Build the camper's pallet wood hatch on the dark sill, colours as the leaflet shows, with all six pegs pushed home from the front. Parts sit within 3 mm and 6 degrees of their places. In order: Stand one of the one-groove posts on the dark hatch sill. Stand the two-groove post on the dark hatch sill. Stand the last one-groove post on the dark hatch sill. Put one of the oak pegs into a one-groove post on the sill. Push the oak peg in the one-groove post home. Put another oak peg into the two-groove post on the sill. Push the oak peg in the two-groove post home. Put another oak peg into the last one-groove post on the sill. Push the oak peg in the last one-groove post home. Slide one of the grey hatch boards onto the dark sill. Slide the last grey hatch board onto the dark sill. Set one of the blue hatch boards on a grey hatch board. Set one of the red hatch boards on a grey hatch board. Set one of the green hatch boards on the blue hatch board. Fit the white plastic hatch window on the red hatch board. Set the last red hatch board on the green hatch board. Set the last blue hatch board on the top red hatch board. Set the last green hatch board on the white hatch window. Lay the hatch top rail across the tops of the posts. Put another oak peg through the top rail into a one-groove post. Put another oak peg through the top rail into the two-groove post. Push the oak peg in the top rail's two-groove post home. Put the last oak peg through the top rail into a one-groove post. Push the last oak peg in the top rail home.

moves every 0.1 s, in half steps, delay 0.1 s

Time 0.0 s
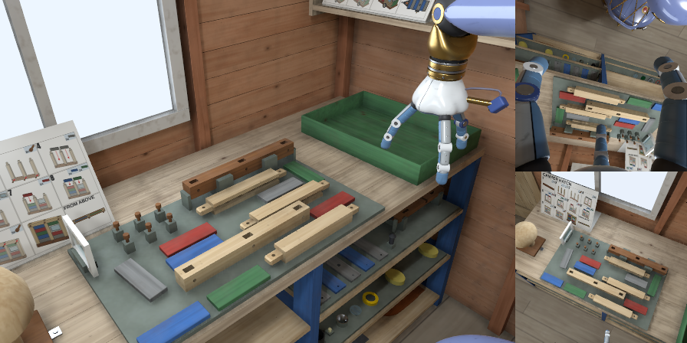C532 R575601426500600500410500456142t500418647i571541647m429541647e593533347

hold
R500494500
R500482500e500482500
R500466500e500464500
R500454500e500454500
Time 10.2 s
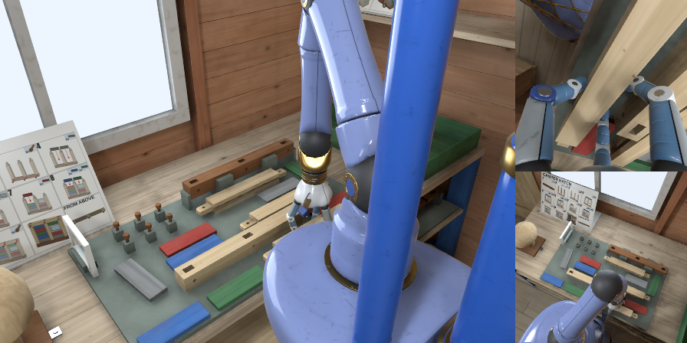C532 R526675464501600499437501578047t500471648i527520648m473520648e526533448

R490446507505504502500
R476434515509508505500
R454434530515516508500
R440442541521522512500
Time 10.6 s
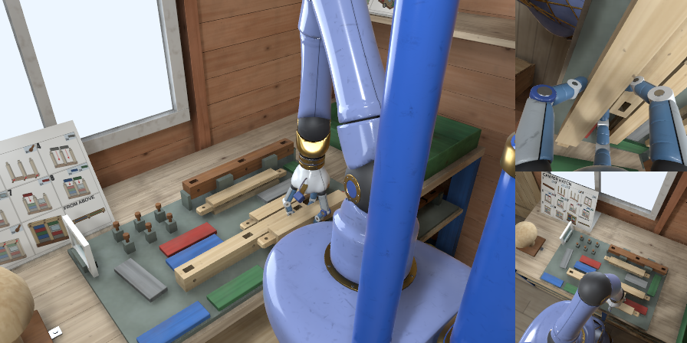C532 R520661469496600508444491582047t500471648i527520648m473520648e526524435

R431448545524524513500
R429448546525524515500
R430448544523526516500
R433448540522526519500
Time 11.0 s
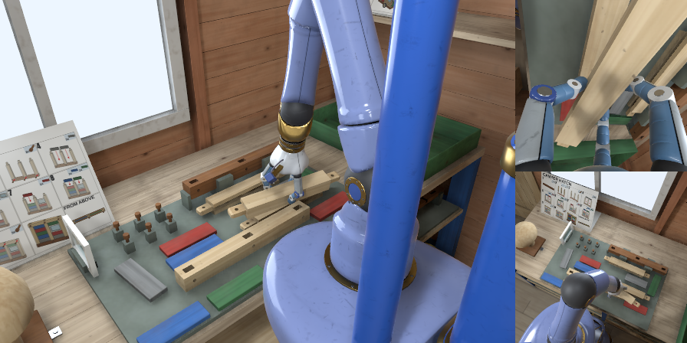C532 R505651479489596526462472588047t500471648i527520648m473520648e523519426

R435448535521524521500
R437448531520524524500
R439448526518524525500
R441448521516524526500
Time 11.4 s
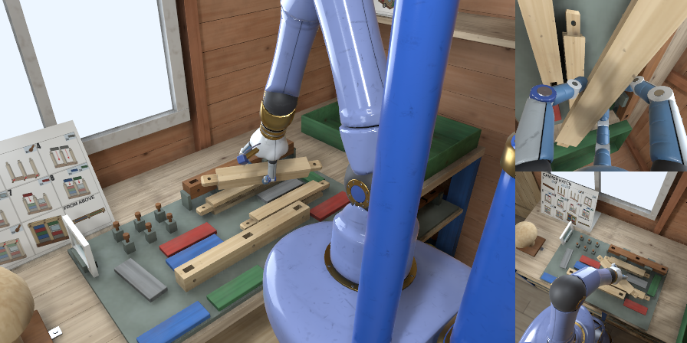C532 R493641485481590540481457588047t500471648i527520648m473520648e524517419

R444450517513522527500
R448450515512520530500
R451452514512520532500
R452454511511518533500
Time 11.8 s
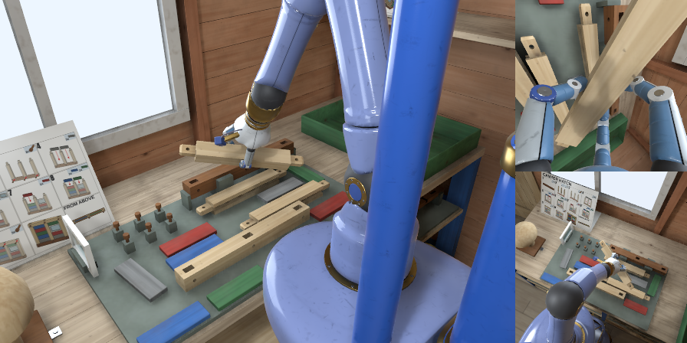C532 R481630489470579553508447584047t500471648i527520648m473520648e529515418

R454460510509516533500
R457464511509516533500
R459470512507516534500
R461476511508514536500
